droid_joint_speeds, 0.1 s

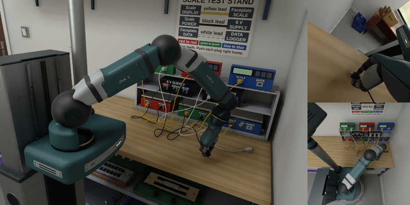R joints -47 53 78 73 159, 419 384 41, -3 29 -96, -42 -87 -25, 5, tips 15 32 124, 16 60 125, 7 45 63. Torso joints 638. Base. Camera 535 -458 584, -38 85 -37, 90 43 5

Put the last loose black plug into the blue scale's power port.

[0.14, -0.39, 0.66, -1.25, -0.91, 1.00, 0.000, 0.000, 0.000, 0.000, 0.014, 0.010, 0.000, -0.001, 0.010, 0.000, 0.000, 0.000, 0.00]
